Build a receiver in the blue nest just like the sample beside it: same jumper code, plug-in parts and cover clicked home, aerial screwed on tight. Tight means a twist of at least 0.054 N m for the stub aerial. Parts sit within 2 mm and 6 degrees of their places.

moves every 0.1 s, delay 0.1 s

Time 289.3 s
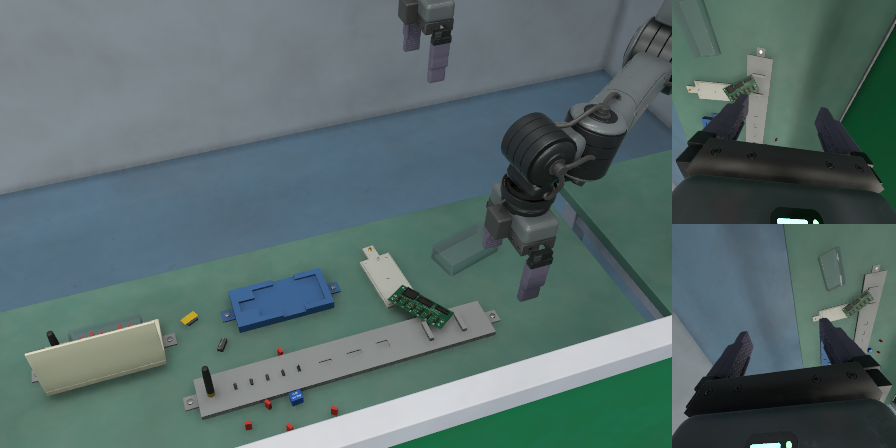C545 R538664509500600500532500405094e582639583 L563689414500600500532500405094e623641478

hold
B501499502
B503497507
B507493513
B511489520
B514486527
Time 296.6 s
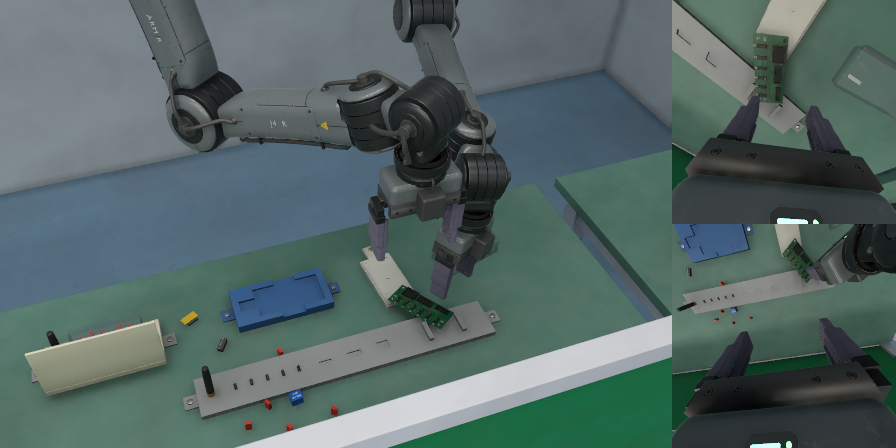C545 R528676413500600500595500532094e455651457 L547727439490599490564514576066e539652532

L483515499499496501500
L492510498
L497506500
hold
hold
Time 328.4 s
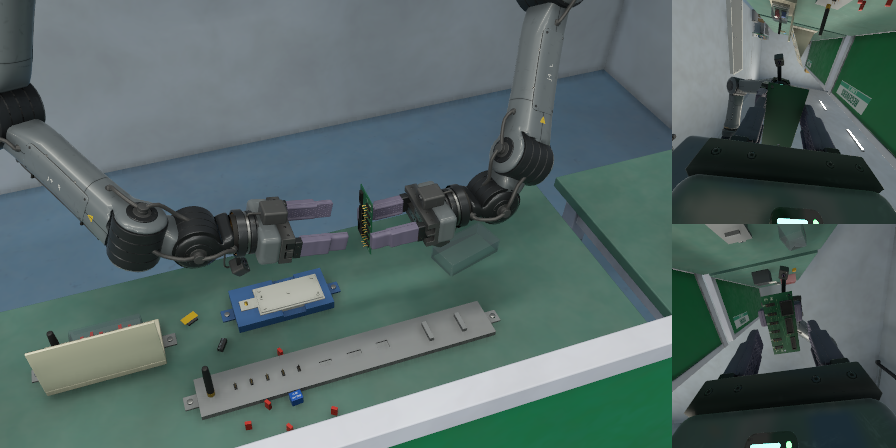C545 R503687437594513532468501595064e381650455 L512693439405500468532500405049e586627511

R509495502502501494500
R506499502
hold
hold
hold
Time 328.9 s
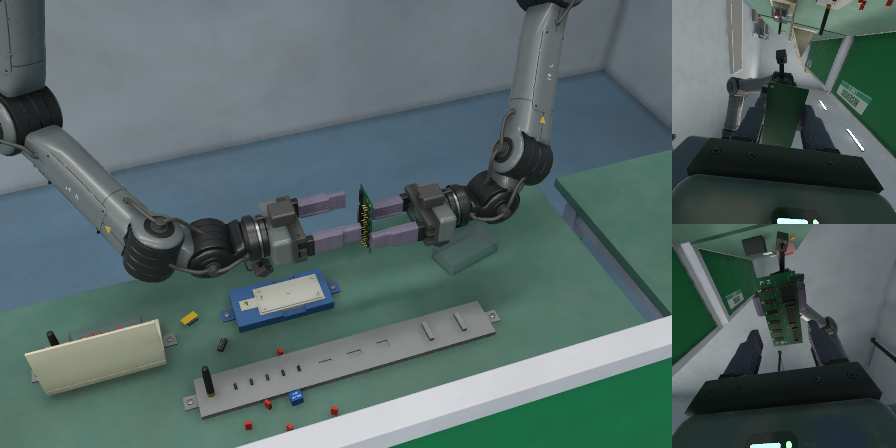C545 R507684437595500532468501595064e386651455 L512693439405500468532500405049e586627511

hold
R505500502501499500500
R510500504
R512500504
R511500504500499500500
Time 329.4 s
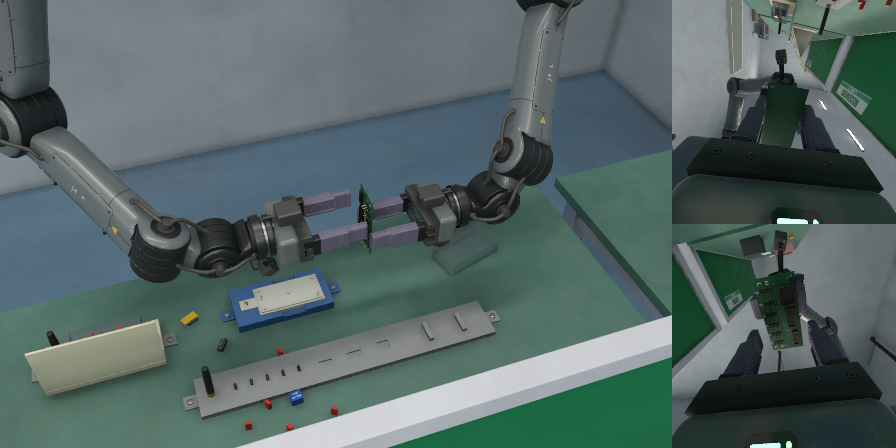C545 R510684438595499532468500595064e388652454 L512693439405500468532500405049e586627511

R508500503
R505500502
hold
hold
R500500500500500500482
hold
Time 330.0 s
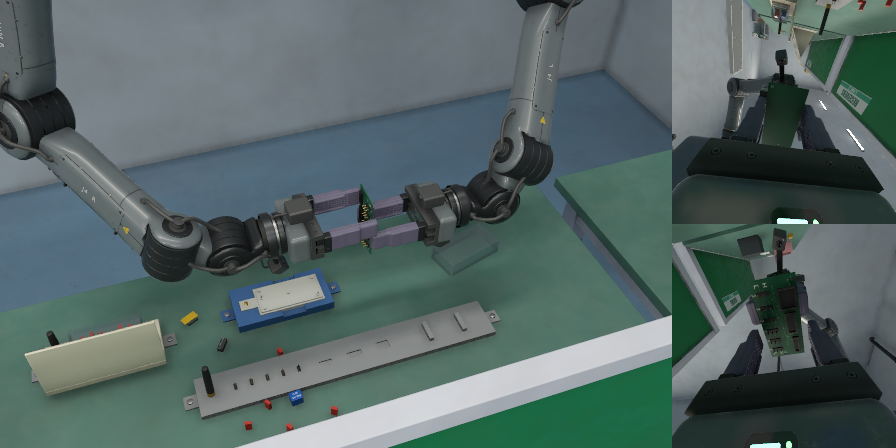C545 R513684439594500533467500594064e391652454 L512693439405500468532500405049e586627511

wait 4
R500500500500500500496
hold
hold
L500500500500500501513
hold
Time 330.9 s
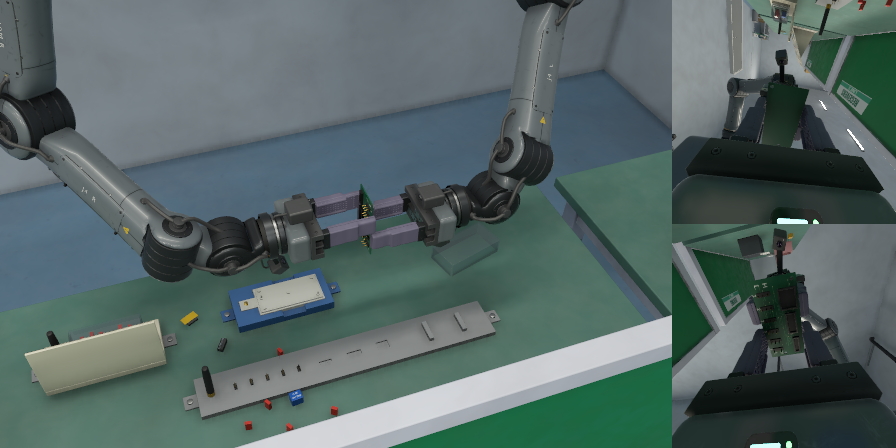C545 R513684439594500533467500594049e391652454 L512693439405500468532500405049e586627511

hold
hold
hold
hold
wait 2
L506500502
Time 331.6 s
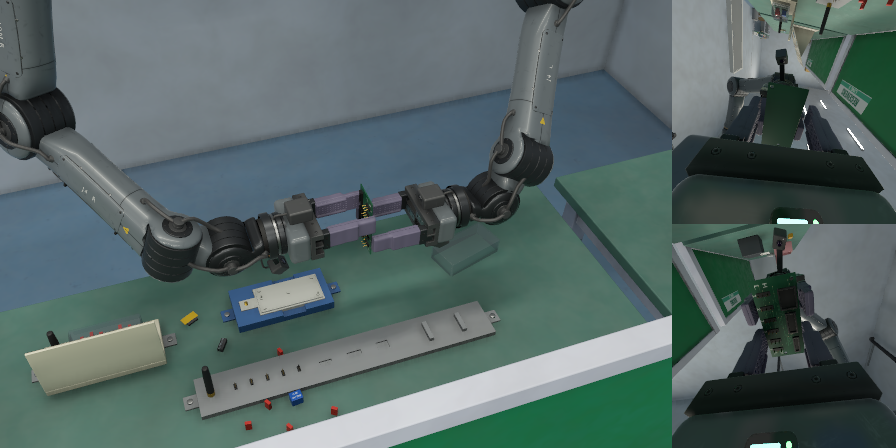C545 R513684439594500533467500594049e391652454 L512693439405500468532501405062e585627511

L513500504
L520501506500500499500
R499500500 L522502508501500496500
R494500498 L522509508504500487500
R488500496 L521516507507500478500
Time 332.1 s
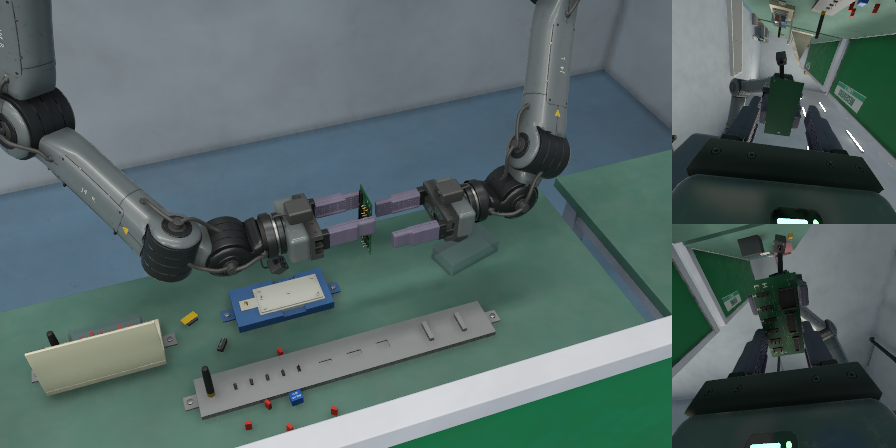C545 R513684439594500533467500594049e391652454 L521694442405505468532500405062e588624512

R487502497500497501500 L522523507510500470500
R488505500499492503500 L523527508512500464500
R488508502497485506500 L524527508513500462500
R485512504494478510500 L523526507513500462500
R482516507491470513500 L521524506513500462500
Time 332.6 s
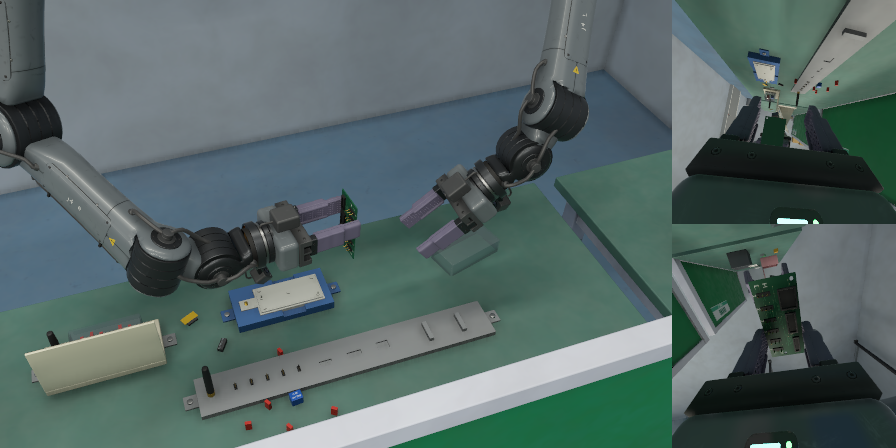C545 R506687439587507548452500588049e388650446 L533707446428565476532500405062e597611517

R480519508488464514500 L519520506513500462500
R479520508485461513500e550469435 L518515505512500463500
R478521507483460511500e558460439 L516512505512501464500
R477523506482460509500e562455449 L512508504509501472500
R477523503480460506500e565454463 L507504501506500481500
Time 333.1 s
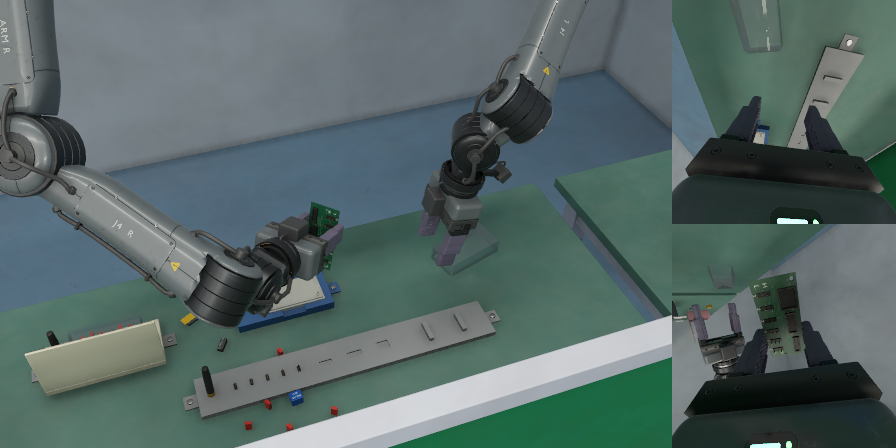C545 R495698444534540585407501537049e409636414 L542716450486599495532500405062e595615508

R478523502479460503500e564456478 L505502502504500489500
R478524500478459500500e561459489
R480525498479459497500e554464499
R482524498480459494500e544474506
R483523497481459490500e529485508
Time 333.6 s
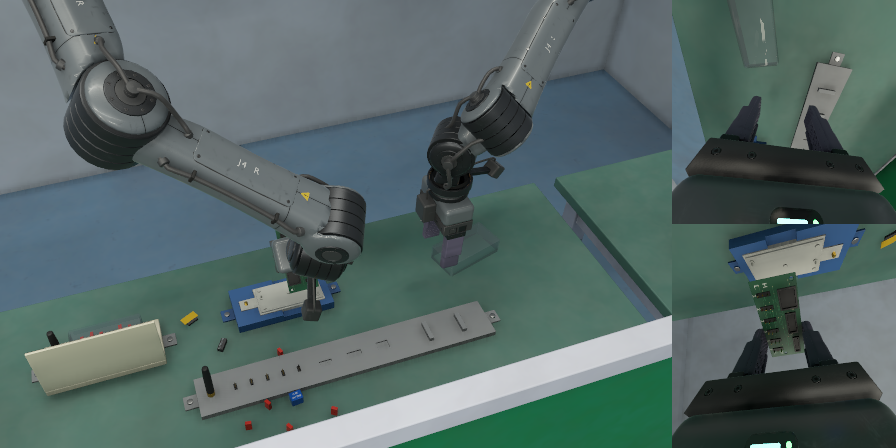C545 R483711444474572564408501462049e442614403 L544717450499600500532500405062e592620502

R485523497483459488500e518493508
R489522497486460485500
R492521498488460483500e502501502
R494519498491460482500e487510498
R496518499494461481500e474518495
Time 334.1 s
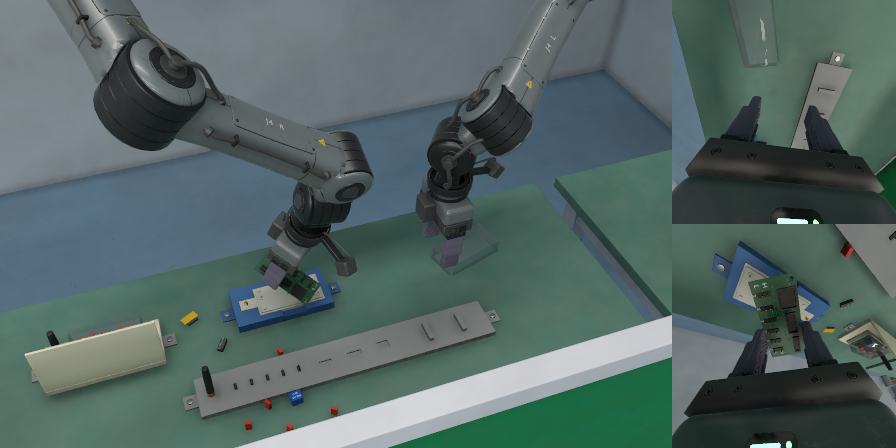C545 R476723442466593515462501408049e452610406 L544717450499600500532500405062e592620502

R498516499497463481500e469516491
R500514500499466482500e468511490
R501511501501472485500e471508491
R500510501502480489500e473508494
R500510500501488494500e481508498
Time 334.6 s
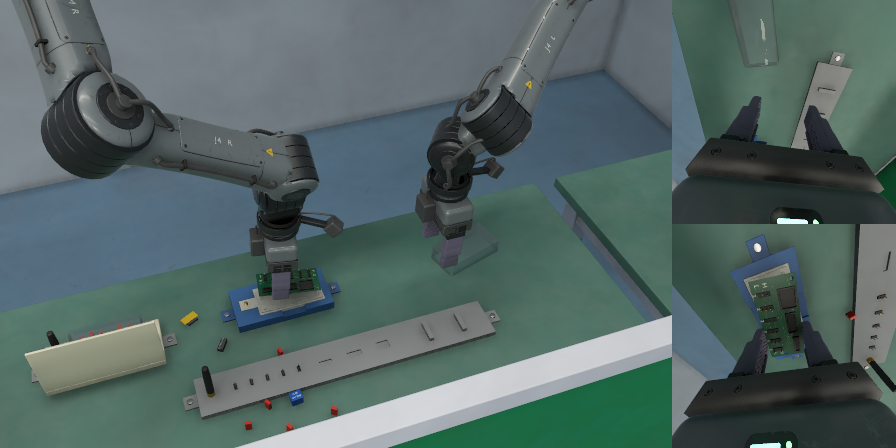C545 R476731442494600499524500403049e437617402 L544717450499600500532500405062e592620502

R500509500500494497500
R501508500
R500506500e495506503
R500503500501500500500e495506502
hold
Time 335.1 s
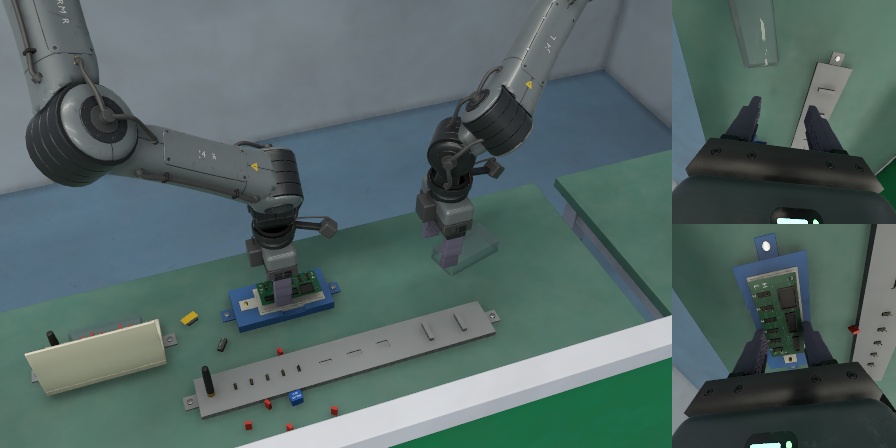C545 R476735442499600499532500405049e431620403 L544717450499600500532500405062e592620502

hold
R500500500
hold
R500503500
R500506500499500500500
R500507500
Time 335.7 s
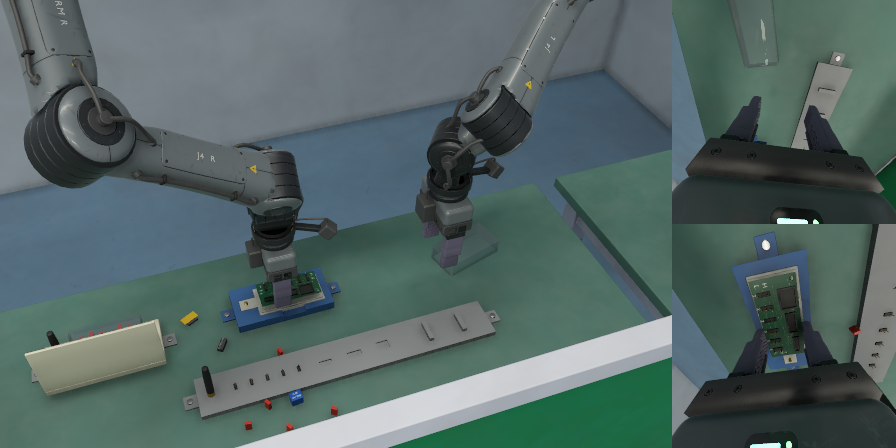C545 R476736442499600500532500405049e431621403 L544717450499600500532500405062e592620502

R499506501
R500503500
hold
hold
R500502500500500500510
R500502500500500500509
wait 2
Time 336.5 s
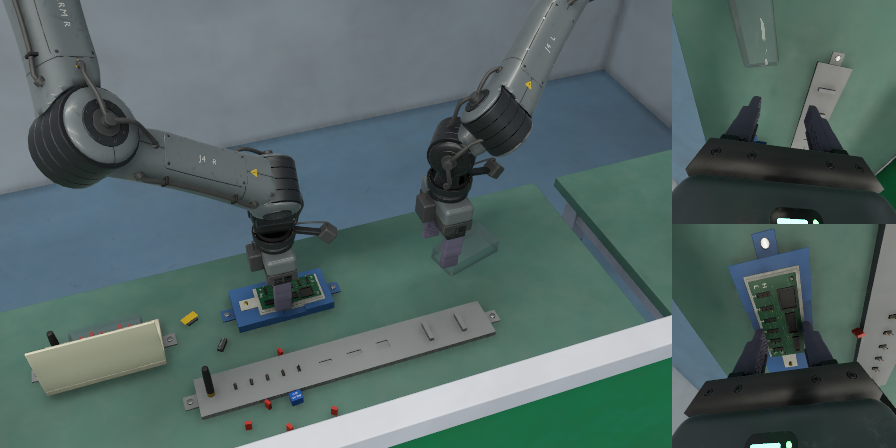C545 R476738442499600499532500405049e431622404 L544717450499600500532500405062e592620502

hold
hold
hold
hold
R500492500
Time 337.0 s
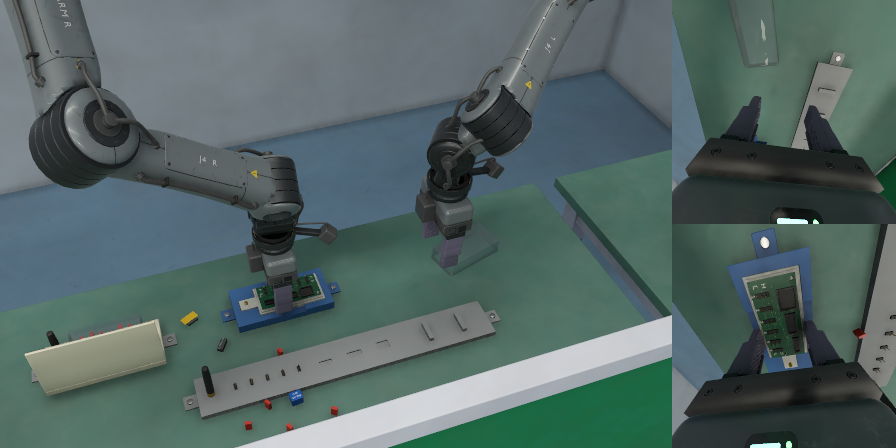C545 R476738442499600499532500405058e431622404 L544717450499600500532500405062e592620502

R500484500
R500480497500501500500
R500479495500504500463
R498483483500513500500
R496488469500524500500
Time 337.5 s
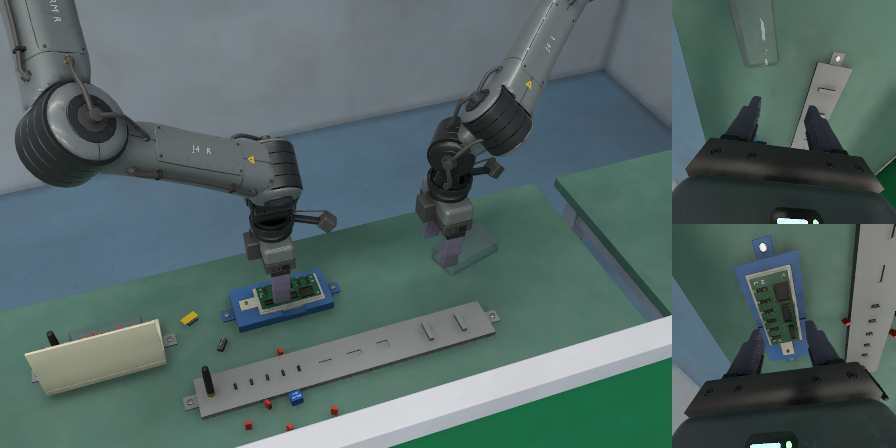C545 R476729441499600499527500404058e429619401 L544717450499600500532500405062e592620502

R493493454500534500500
R492497447500540499500
R492500444500543499500
R492502443500543500500
R492505444500542500500
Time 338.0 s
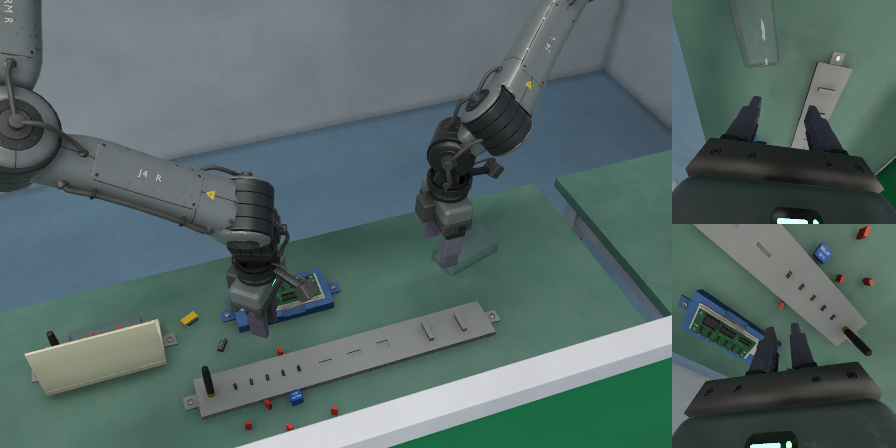C545 R472727414499600500457500410021e414616395 L544717450499600500532500405062e592620502

R492507445499543500500
R492509450499543500500
R494510457500540499500
R496512468500532499500
R497512479499522500500
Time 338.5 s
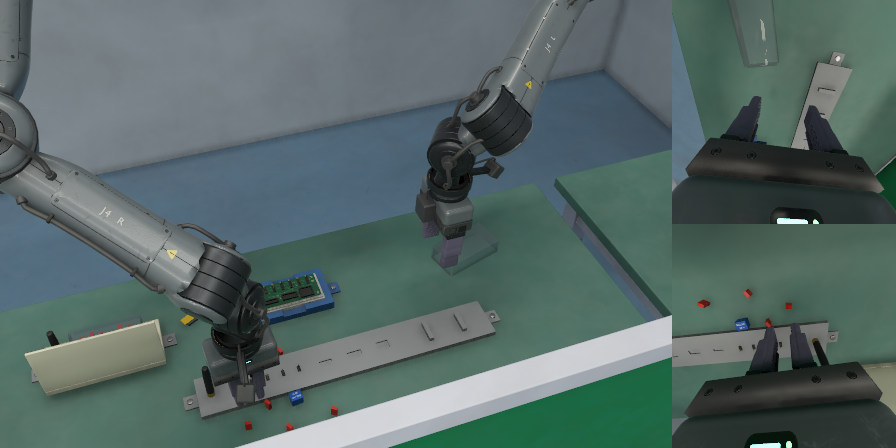C545 R468731388500600501408500461021e408618396 L544717450499600500532500405062e592620502

R499510491499511500500
R500506498
R501503500500500500500
hold
hold
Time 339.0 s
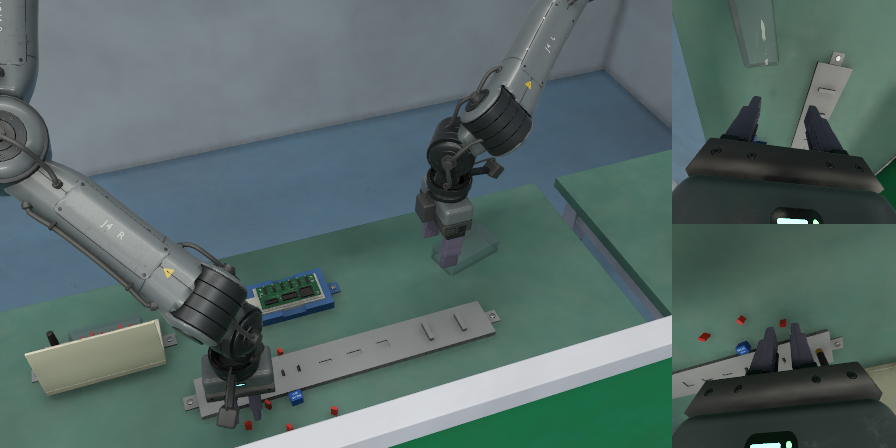C545 R468735383500600500402500481021e410621398 L544717450499600500532500405062e592620502

hold
R499504500500501500500
R499509500
R500511501
R500510501499500500500
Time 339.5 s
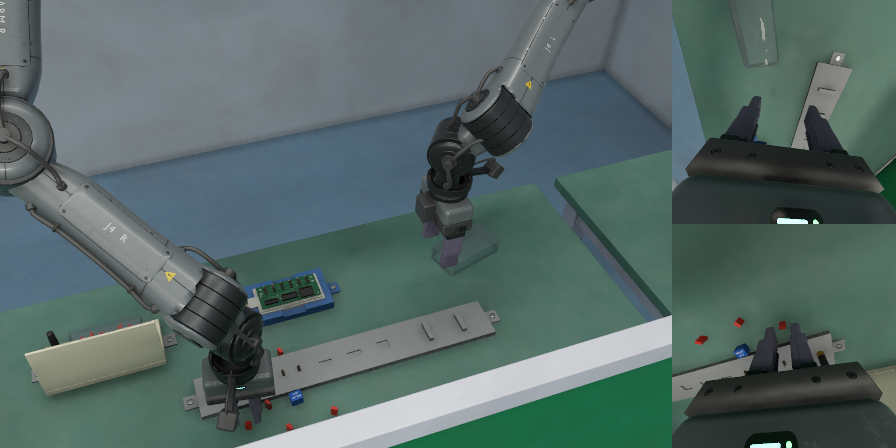C545 R467738383500600501402500482021e411622399 L544717450499600500532500405062e592620502

R500507500
R500505500
hold
hold
R500500500500501500488
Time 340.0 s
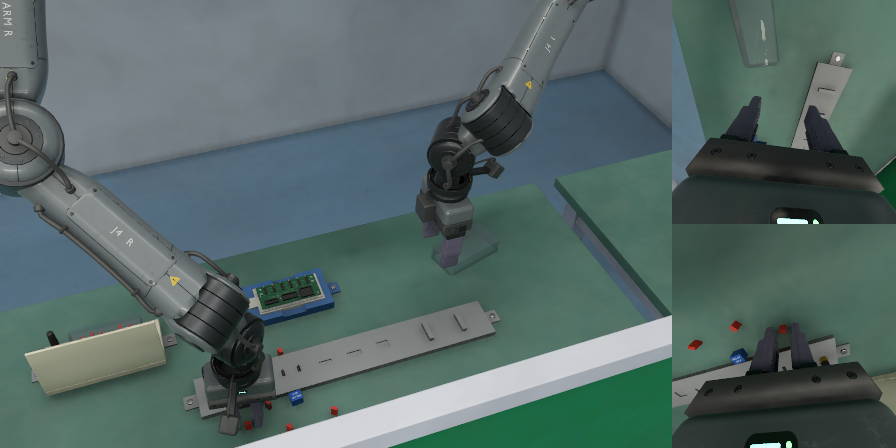C545 R468741383500600500402500482021e413624401 L544717450499600500532500405062e592620502

hold
hold
hold
hold
hold
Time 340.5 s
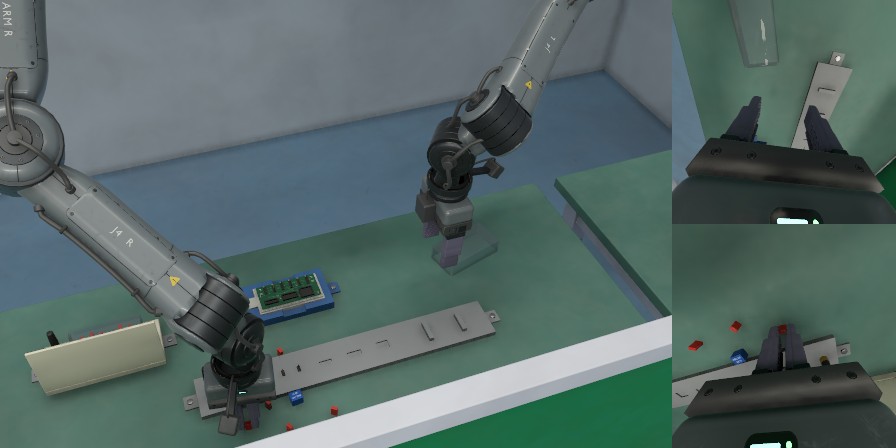C545 R468741383500600500401500483010e413624401 L544717450499600500532500405062e592620502

R500500500500499500497
hold
hold
hold
R500494501500501500500
R500487506500504500500
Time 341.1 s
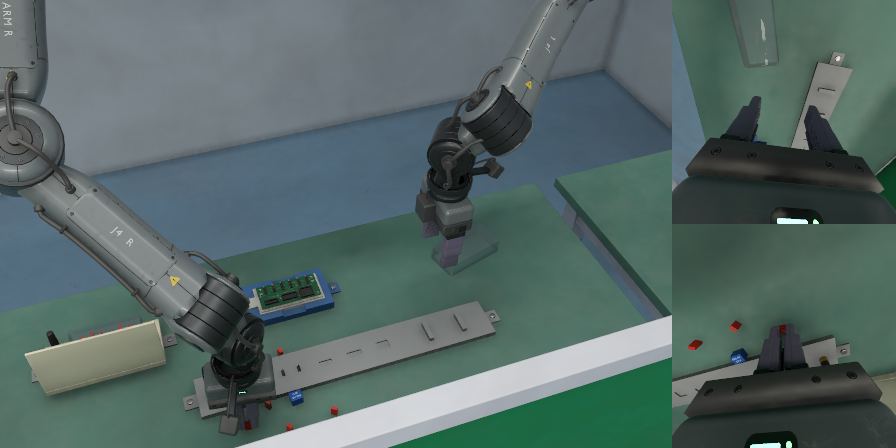C545 R468741383500600500402500482009e413624401 L544717450499600500532500405062e592620502

R501483519500514500500
R502482535500524500500
R503483550501532500500
R504484557501537500500e484515514
R504486560500539501500
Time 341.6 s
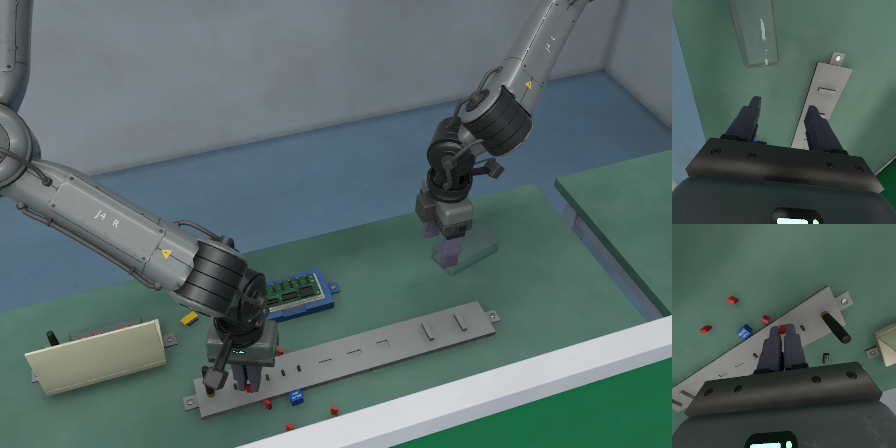C545 R468733394500600500400500509009e403626402 L544717450499600500532500405062e592620502

R504489561500539501500
R504492562500539500500
R504494559500539500500
R504499551501537500500
R503503542501532500500
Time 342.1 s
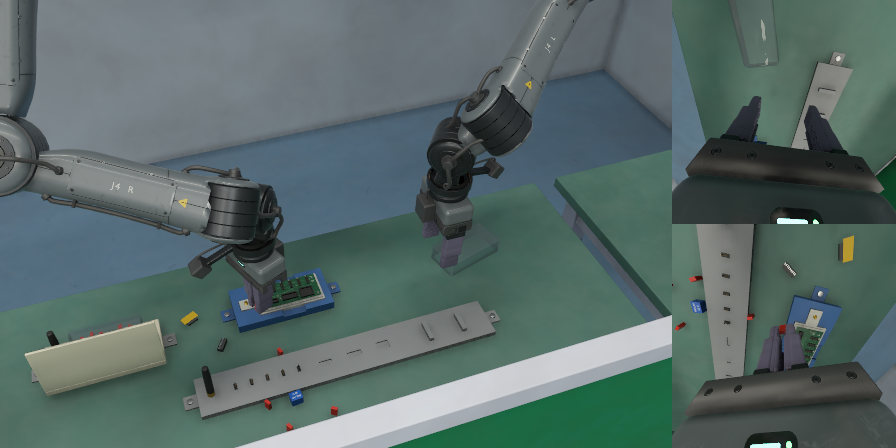C545 R470726430500600500438500578009e399638416 L544717450499600500532500405062e592620502

R501508526500521500500
R501511513500510500500
R500510504
R500507500500501500500
hold
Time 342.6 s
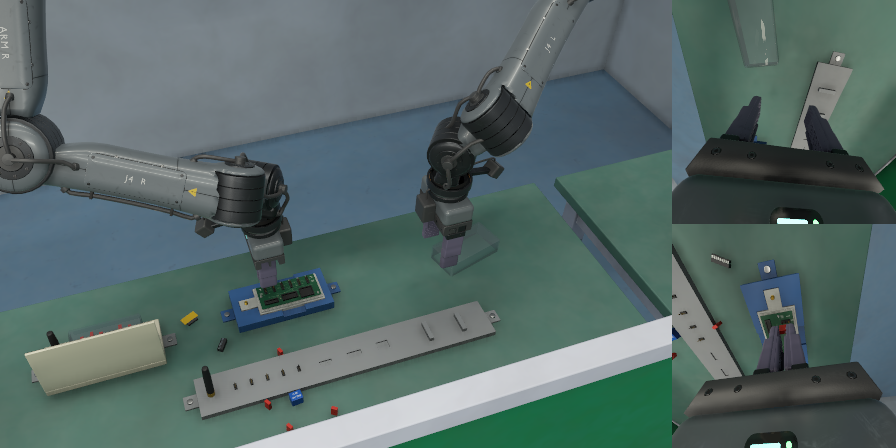C545 R471730443500600500468500595009e399644425 L544717450499600500532500405062e592620502

R500501500
hold
hold
R500504501500500499500
R500507501500500498500
R500507501
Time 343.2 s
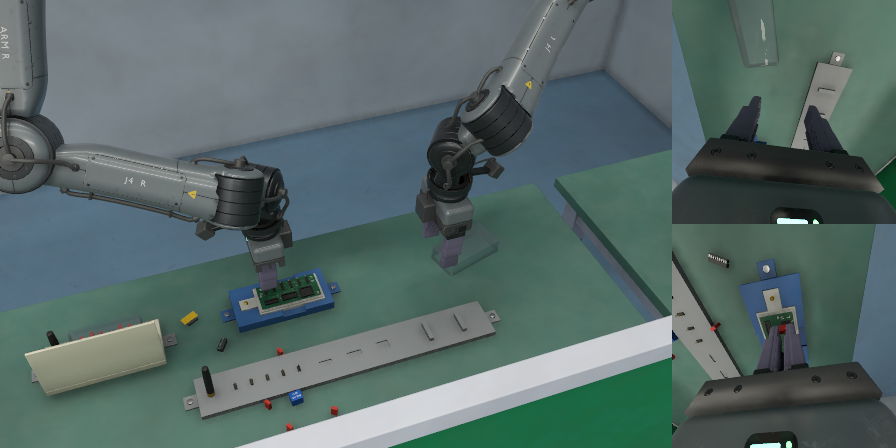C545 R471731443500600500468500595009e398644425 L544717450499600500532500405062e592620502

R501506500
hold
R500501500
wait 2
R500501500500500500508
hold
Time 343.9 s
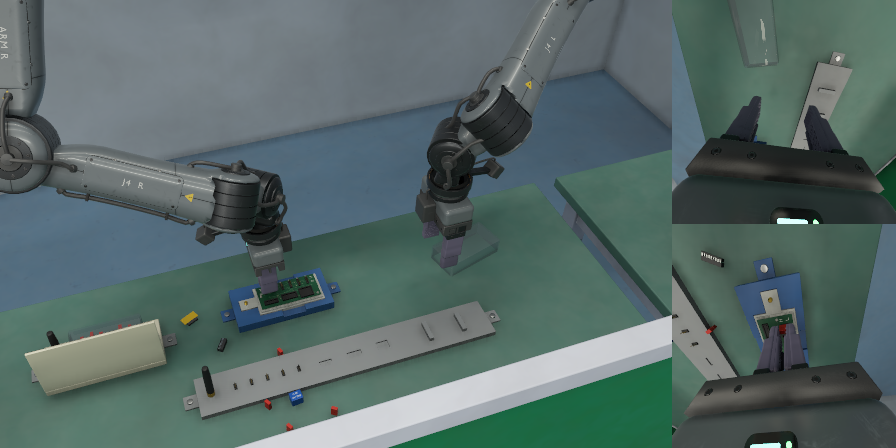C545 R471734444501600500468500595009e398643425 L544717450499600500532500405062e592620502

hold
hold
hold
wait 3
R500493500
R500487499500499500504
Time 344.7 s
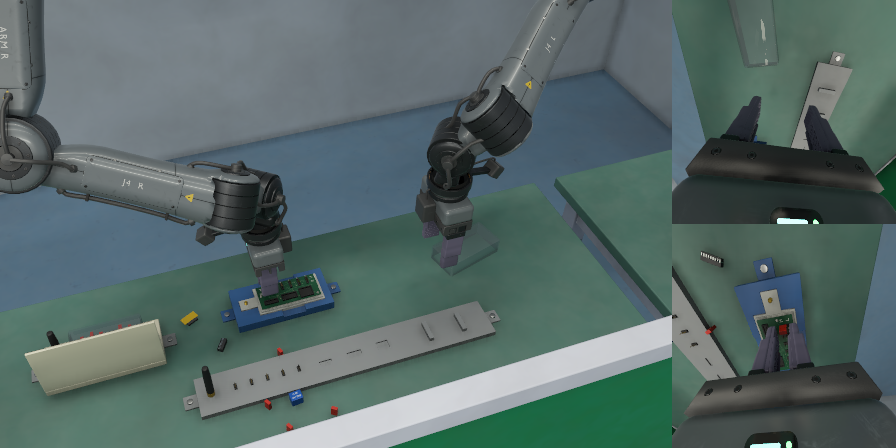C545 R471734444501600500468500595017e398643425 L544717450499600500532500405062e592620502

R502484492500497500500
R504483482500494500500
R509490466500490501500
R513498454500486501500
R513506451500485501500
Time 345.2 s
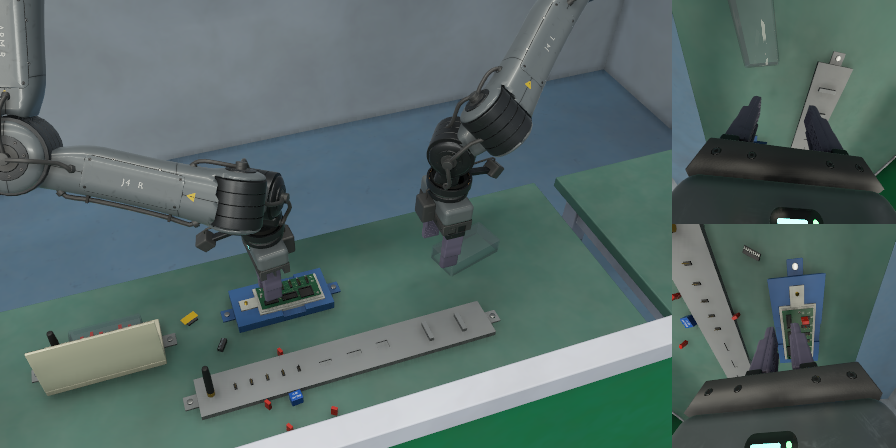C545 R474727433501600500457500590021e400641421 L544717450499600500532500405062e592620502

R511513457500485501500e518486480
R508516470500487500500
R505516482499490500500
R502512493
R500507498
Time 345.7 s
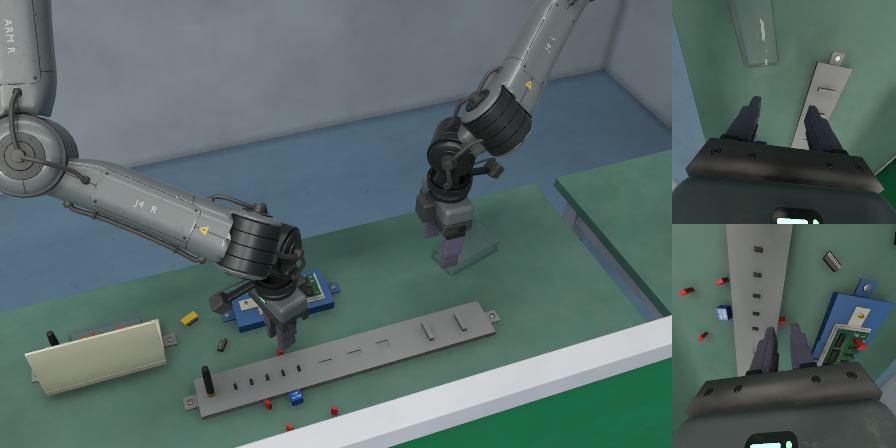C545 R479734415500600500437500577021e409635412 L544717450499600500532500405062e592620502

R499503500500500500500
hold
hold
R500504500500501500500
R500508500500502500500
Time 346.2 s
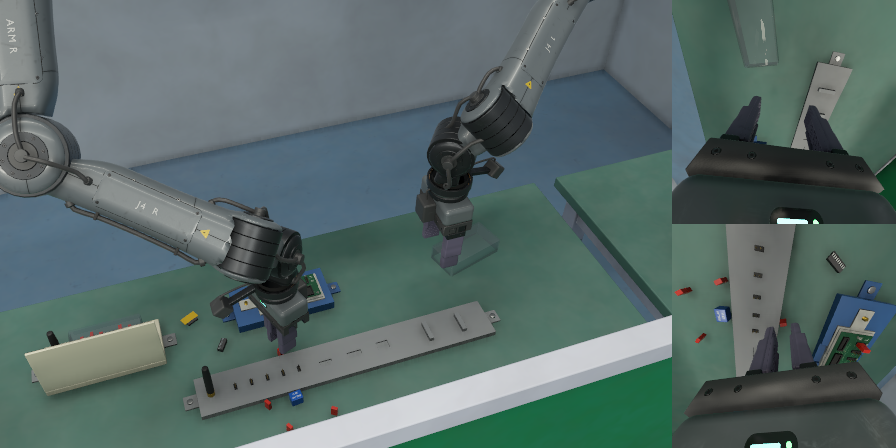C545 R479735415500600500437500577021e409636413 L544717450499600500532500405062e592620502

R500510501500502500500
R501509501
R501507500500501499500
R501504500
R499502500
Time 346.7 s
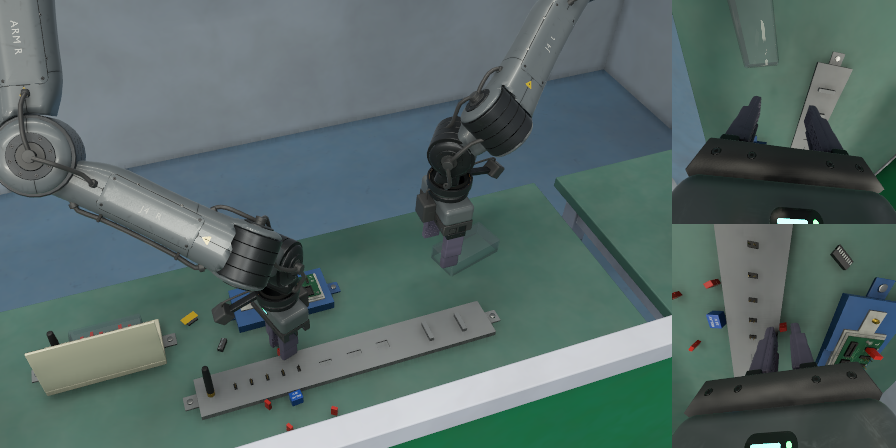C545 R479740415501600500439500579021e410637414 L544717450499600500532500405062e592620502

hold
R500500500500500500488
hold
hold
R500500500
hold
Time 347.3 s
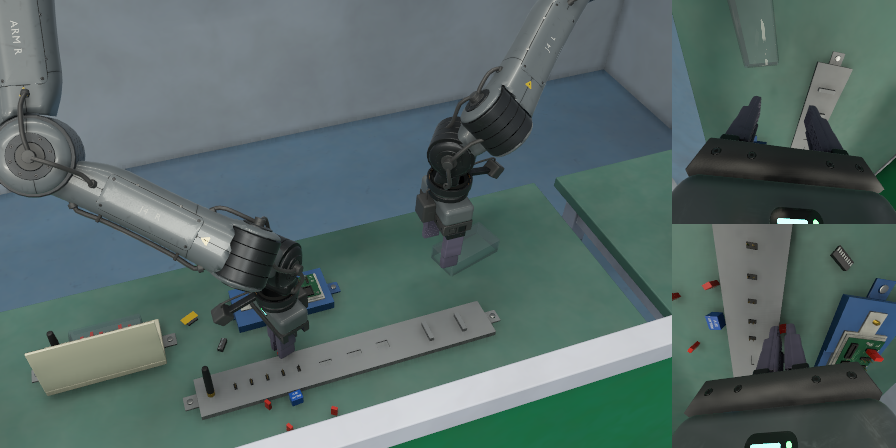C545 R479740415501600500439500579010e410637414 L544717450499600500532500405062e592620502

R500500500500500500497
hold
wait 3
R500493501 L496501495500497500460
R499486505500502500500 L491503488500494500460
R497478517500506501500 L484505477500489500460
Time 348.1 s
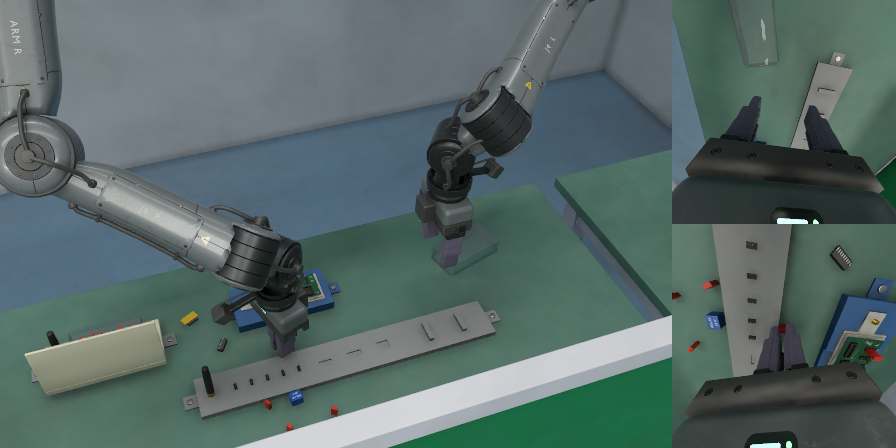C545 R479739416501600500439500579009e410637414 L544717449499600500534500406062e591620501

R495474533500510501500 L477507468500485500500
R493476545500512500500 L471508461500482500462
R492481551500514500500 L467509457500481499500
R493489547500514501500 L467508455500481499500e464517458
R495497539500512501500 L467508455500481500500
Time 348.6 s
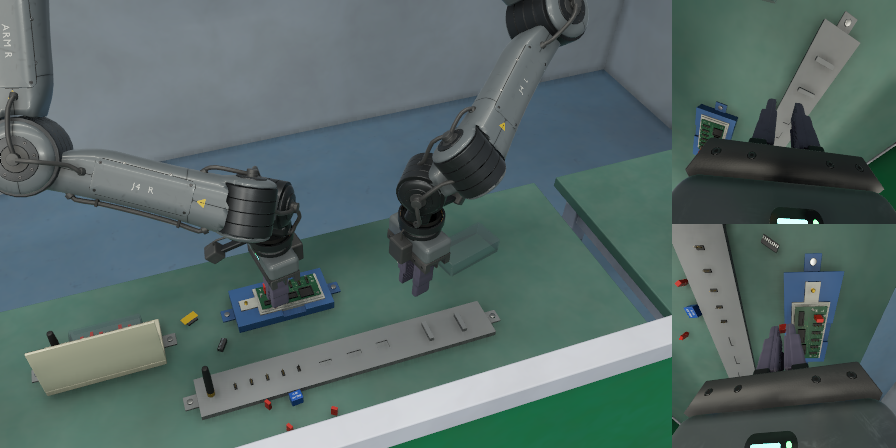C545 R476727434500600500455500589009e403641420 L530721431499600500559500419022e578632485

R498506524500508500500 L467508454500481500500
R498511511500505500500 L466509454500481500500
R498511503 L467510454499481500500
R501507501 L468511456499481500500
L472512461500482500500
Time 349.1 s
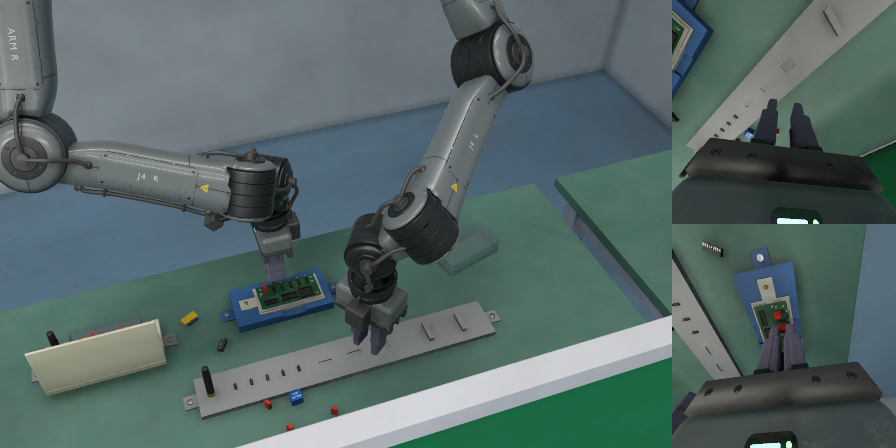C545 R474729446499600500468500595009e402645427 L512726405499600500584500446021e555637464

L476513467500484500500
L484513477499488500500
L491513486499492499500
L497510494
L499506498
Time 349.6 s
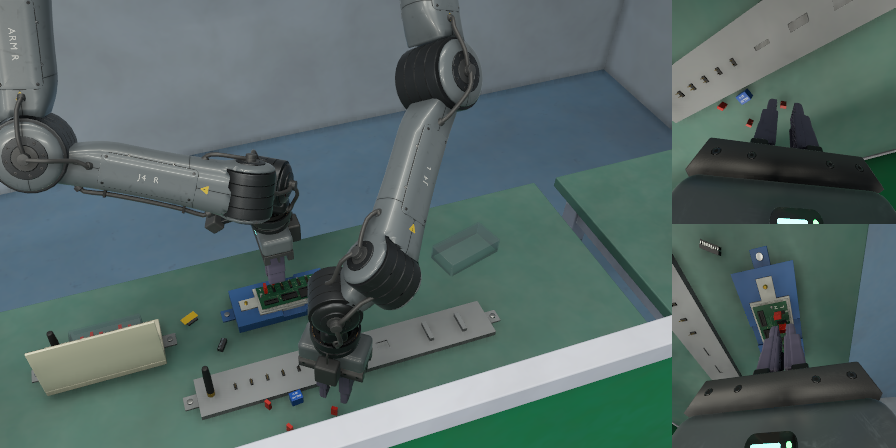C545 R475730446500600500468500595009e402645427 L501733390500600500595500470021e535634451

R500500500
hold
hold
R500504500
R499508500500499499500
